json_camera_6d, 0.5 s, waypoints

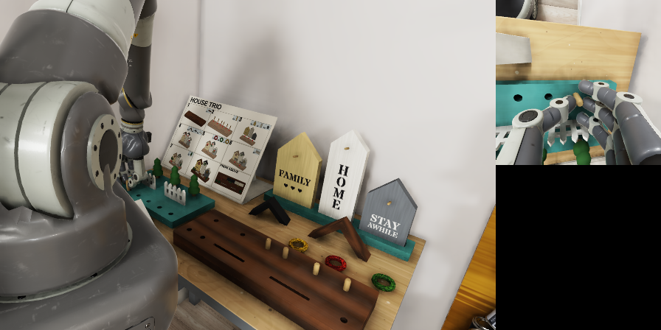R -369 46 960, -23 85 47, -76 -46 46, 8, tips 0 -15 176, 30 9 177, 0 16 179, -30 8 177. Base. Camera 492, 8 -92 -38
{"arm": {"position": [-0.369, 0.046, 0.960], "rotation": [-0.609, 0.252, -0.752, -0.759, -0.461, 0.460], "gripper": 0.008, "thumb": [0.000, -0.015, 0.176], "index": [0.030, 0.009, 0.177], "middle": [0.000, 0.016, 0.179], "ring": [-0.030, 0.008, 0.177]}, "base": [0.000, 0.000, 0.000]}

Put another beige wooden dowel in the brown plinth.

{"arm": {"position": [-0.348, 0.023, 0.936], "rotation": [-0.609, 0.252, -0.752, -0.759, -0.461, 0.460], "gripper": 0.000, "thumb": [0.000, -0.009, 0.174], "index": [0.030, 0.008, 0.177], "middle": [0.000, 0.010, 0.177], "ring": [-0.030, 0.008, 0.177]}, "base": [0.000, 0.000, 0.000]}
